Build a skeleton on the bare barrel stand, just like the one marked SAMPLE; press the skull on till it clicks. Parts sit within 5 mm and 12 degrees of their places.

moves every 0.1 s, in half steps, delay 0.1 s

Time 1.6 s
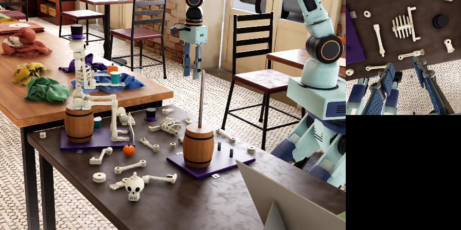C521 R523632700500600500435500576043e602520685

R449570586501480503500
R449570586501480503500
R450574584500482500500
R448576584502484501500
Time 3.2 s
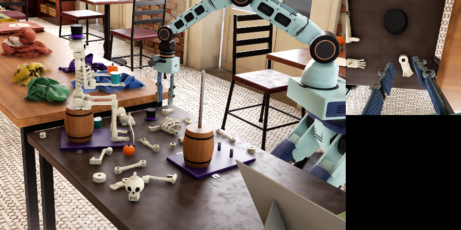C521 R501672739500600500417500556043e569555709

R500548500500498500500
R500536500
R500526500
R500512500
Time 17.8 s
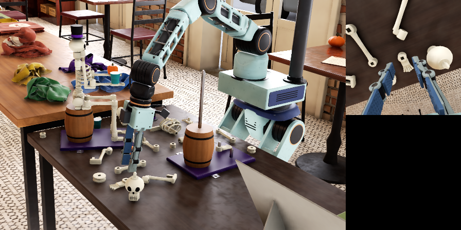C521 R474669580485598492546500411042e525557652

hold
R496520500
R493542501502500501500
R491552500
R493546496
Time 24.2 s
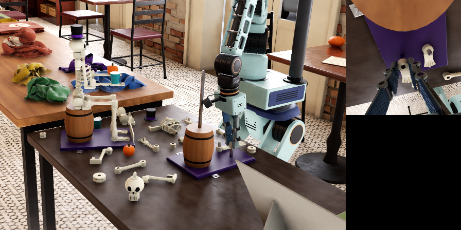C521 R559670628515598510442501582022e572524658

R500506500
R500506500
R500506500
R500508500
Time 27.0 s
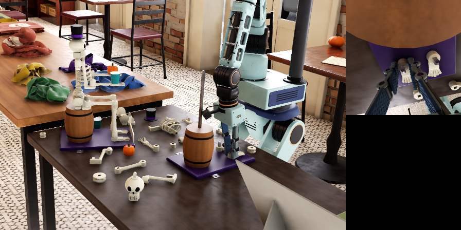C521 R559680628515598510442501582022e568530651

hold
hold
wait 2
R497482501
R495464502500502500500
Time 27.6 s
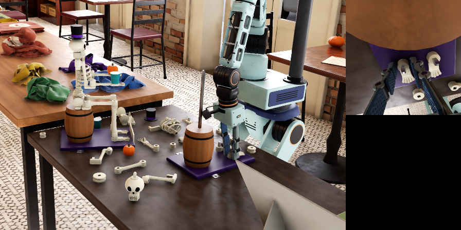C521 R559680628515598510442501581032e568530651

R491458504500504500500
R486462511501508498510
R476464526503512499500
R463466542503516499514
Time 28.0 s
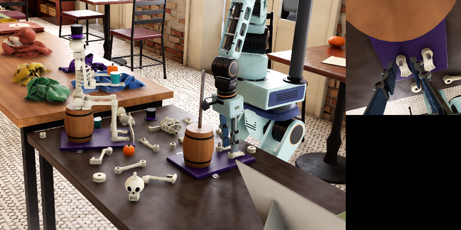C521 R557672629515598509444501583032e569525657

R444468557502526496500
R427472573503534495500
R420480578504540493500
R419484580504546493500
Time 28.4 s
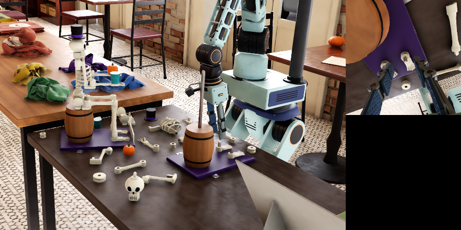C521 R545665641519598507461501592046e565520666

R416486581502550492500
R415486582502550492500
R416488581502552492500
R412490581502556492500e443516518
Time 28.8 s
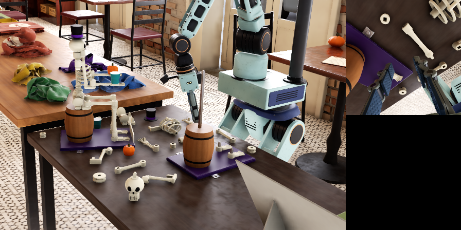C521 R527661659527596500496501600046e554520674

R412492579500558491500e440522516
R410494580497558492500
R412494581497556492500
R410494580497556492500
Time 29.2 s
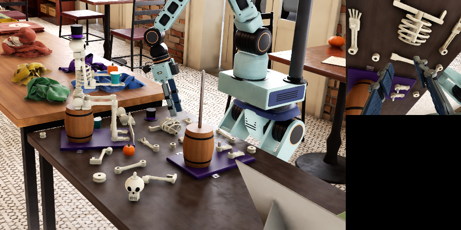C521 R508659676531594487538501592046e540524679

R409494577496556494500
R409496577494554495500
R410498575493550496500
R407500576495548497500
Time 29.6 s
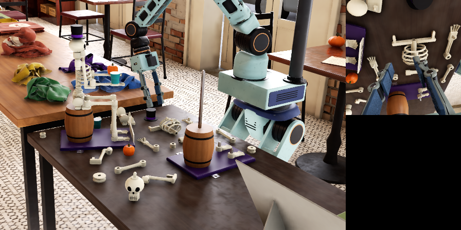C521 R488658694528592471573500569046e525532687

R405502575495546497500
R405510571494542499500e444556548
R413524556496534500500
R424536540497526501500
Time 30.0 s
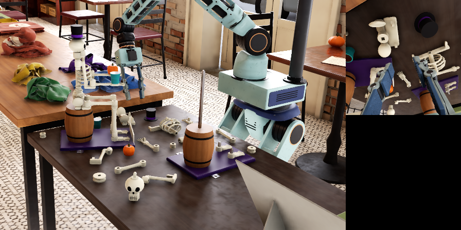C521 R468658710519589459592500540046e512543698

R452542514499516502500
R478542495499508502500
R492526489
R498510495501502503500
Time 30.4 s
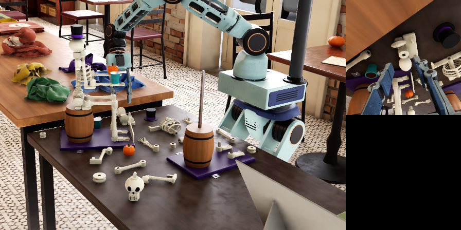C521 R457667714514588455596499528046e505553704

R501500498
hold
R501502498
R507518495
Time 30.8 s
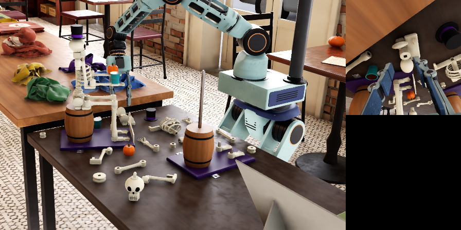C521 R457668714512588455596500527046e505553704

R512536490
R512546486
R510544485
R507536486
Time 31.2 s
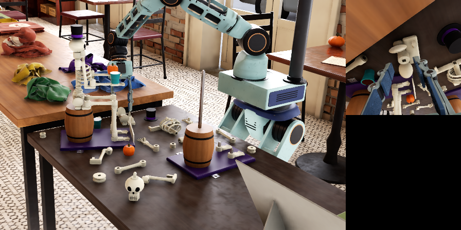C521 R458674712512588455596500527046e504556703

R504524488
hold
R501502498
R500500500502500501460
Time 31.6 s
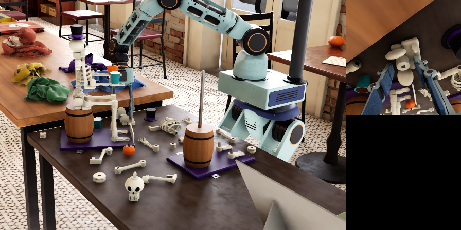C521 R460680710512588455596500527046e502558702

R500500500502500501460
R500500500500500500460
R500502500500500500461
hold
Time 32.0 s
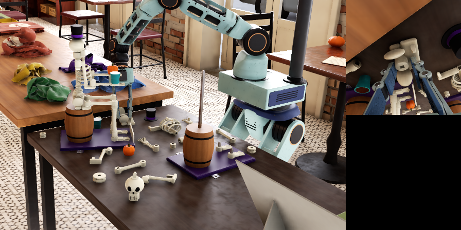C521 R459680709512589456596501527028e503558702

hold
hold
hold
Re497508489
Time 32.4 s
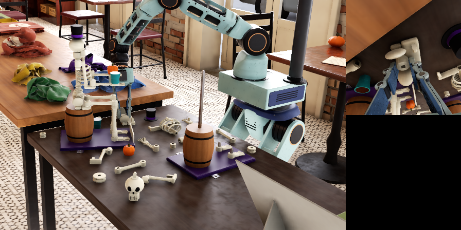C521 R460680709512589455596501527026e503558702

Re496512478
Re496514473
R500496500e498510477
R501478498e507488490
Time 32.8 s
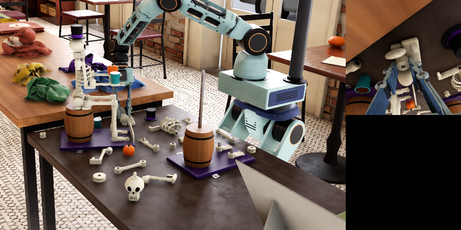C521 R460680710512589455596501527026e502560698

R506454492e519464494
R519432481500496500500e531446484
R533422463498494499500e543436473
R547416448498494499500e557426464
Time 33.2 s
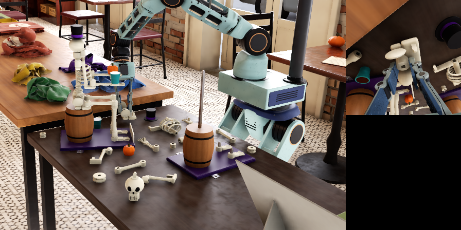C521 R461671708512589456596501528026e506553695

R558418440499492497500
R561420434499490497500
R562422431499490497500
R565424430499490497500
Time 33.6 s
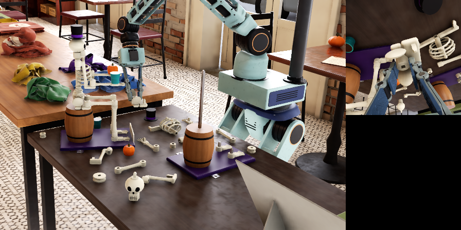C521 R473653695514589456594501533026e520536688

R565426430499490497500
R566426428497488496500
R566426428499488497500
R566428428498488499500
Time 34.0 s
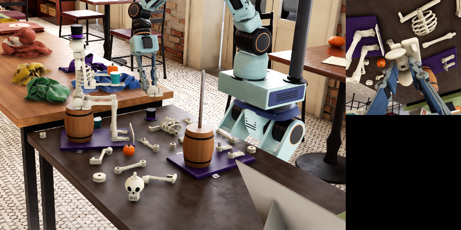C521 R487637680517589457592501540026e541522685

R569428427498488499500
R568428429497488496500
R567428426497488496500
R567432426499488497500
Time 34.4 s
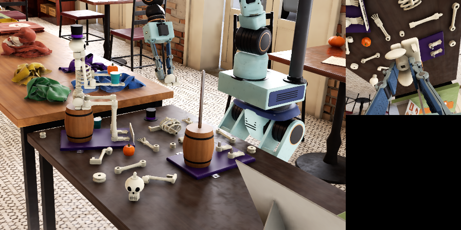C521 R502621665521589459588501547026e561512692

R569430427499490497500
R570430426498490499500
R566436428498490499500
R566440428499492497500
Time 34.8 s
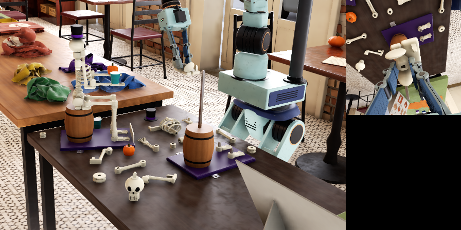C521 R517606649524589460584501554026e575508704

R564446432499494497500
R554458442498496499500
R545472451496496498500
R533490463
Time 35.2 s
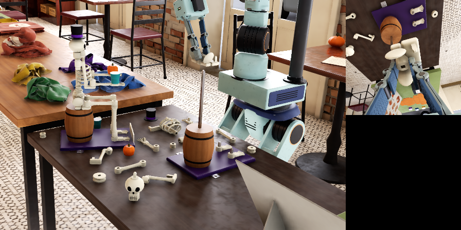C521 R530595634526589462582501558026e580508711

R521502477
R510502489
R502500496500500500500
hold
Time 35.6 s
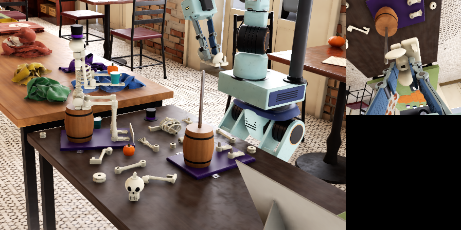C521 R535594629528588461581501559026e580508711

hold
R500500500
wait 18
R489500517
R477500531
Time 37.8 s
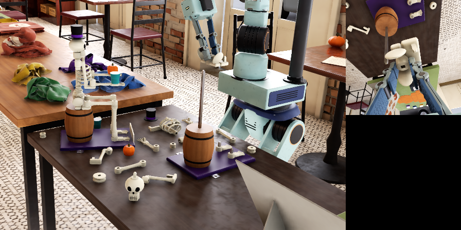C521 R535594628528588461581501559026e580508711

R471500539
R473500540
R480500530
R486500518
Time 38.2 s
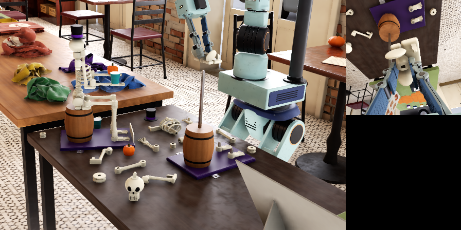C521 R530594636528588461581501559026e580508711

R494500508
hold
hold
hold
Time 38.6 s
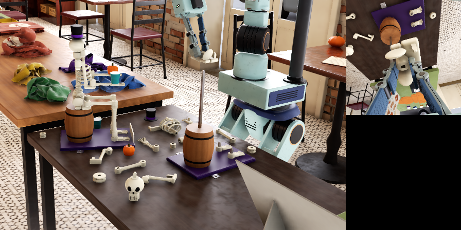C521 R528594639528588461581500559026e580508711

R483500494
R465500484
R460500464
R469500446
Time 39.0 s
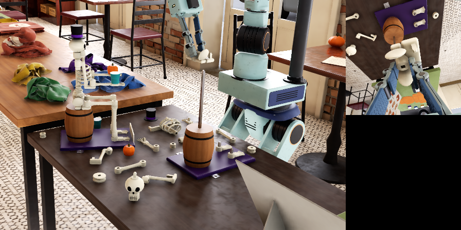C521 R523594636528588461581500559026e578508707

R496502437501502503500
R522502439501502503500
R534502450
R533506463
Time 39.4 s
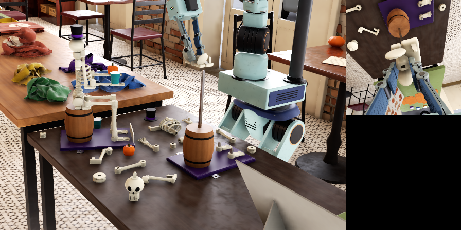C521 R524594623527589462581500558026e574509699

R524506474
R518504482
hold
R503502499
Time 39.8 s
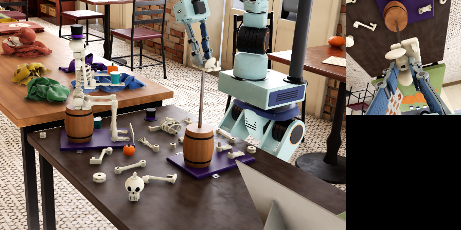C521 R529595618527589462581501558026e575509699

hold
R500500500
hold
R501500498
R504500497
R504502497
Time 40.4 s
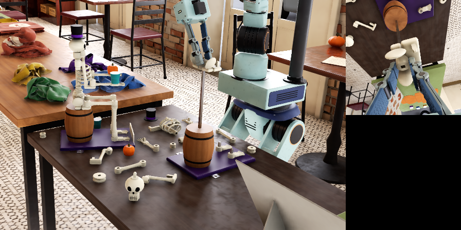C521 R529595618527588462581501558026e575509699

R500506500
R500508500
R500508500
R500506500
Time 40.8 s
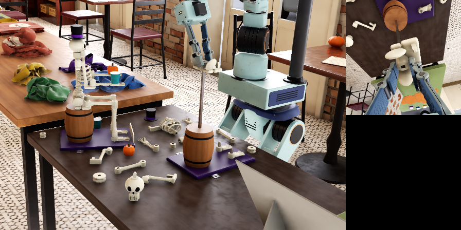C521 R529597618527588462581501558026e575509698

R500506500
R500506500
R500508500
R500508500
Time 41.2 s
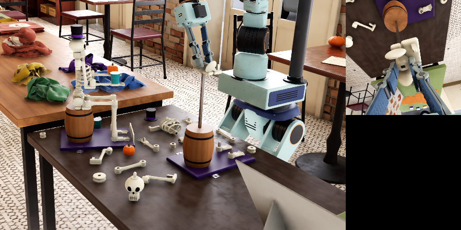C521 R529598618527588462581501558026e575509698

R500508500
R500508500
R500506500
R499504502
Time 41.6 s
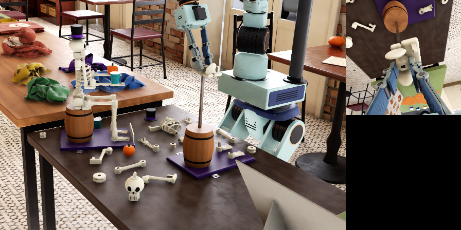C521 R529600618527588462581501558026e574509697

hold
R500500500
hold
R500502500
R500514500
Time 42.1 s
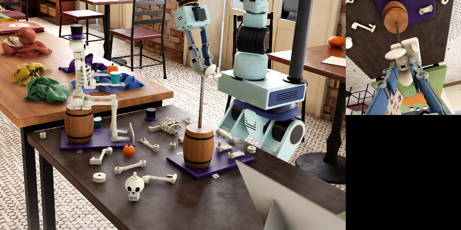C521 R529600618527588462581501558026e574509697

R500528500
R500544500
R499552502
R497558501
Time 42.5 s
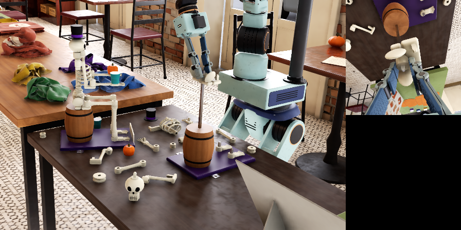C521 R529608618527588462581500558026e573509695

R499560502
R499560502e490508466
R499558502
R497560501
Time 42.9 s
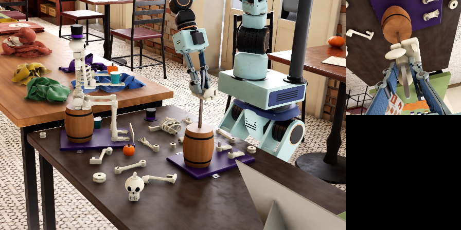C521 R529621618527588462581500558026e570511689

R497558501
R496558503
R496558503
R496552503501502503500
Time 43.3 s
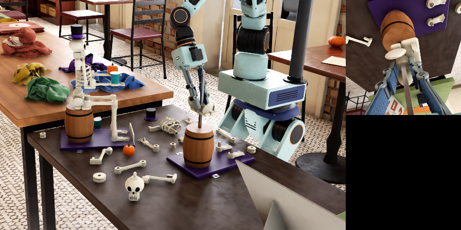C521 R529634618528588462581500559026e566514681

R496544503
R496538503
R496532503
R496522503
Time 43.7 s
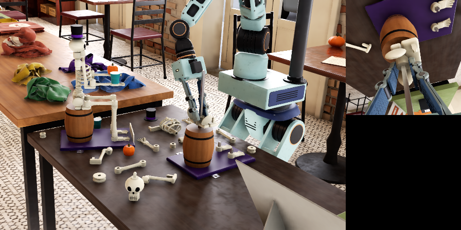C521 R529643618527588462581501558026e563517675

R496514503
hold
hold
R500500500
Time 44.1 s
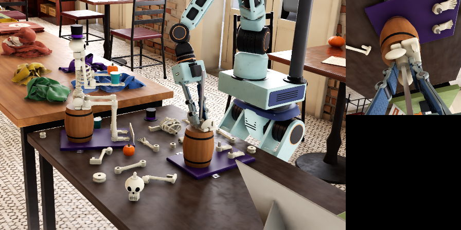C521 R529645618526589462581501558026e561518673

hold
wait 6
R500500500500500500510
hold
hold
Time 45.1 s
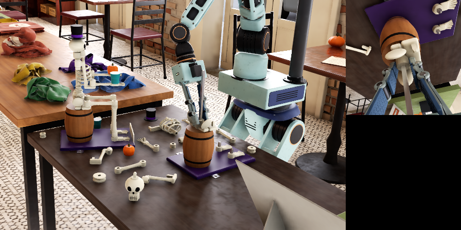C521 R529645618526589462582501558033e562518673

hold
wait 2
R493484510
R483468520500500500497
R475460532502504501500
